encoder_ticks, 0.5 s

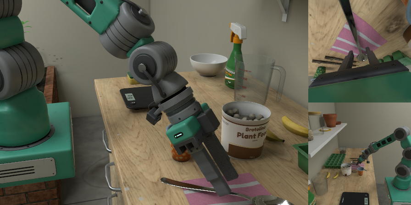R joints 36 -10 32 112 4 10 3, 460 -326 953, 44 -41 -80, 67 75 -2, 43. Torso joints 517. Camera 201 -785 1334, 23 89 -40, 97 -25 0
2460,1936,2409,3319,2099,2158,2080,43,517

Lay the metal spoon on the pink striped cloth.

2446,1774,2325,3393,2111,2332,2073,80,517
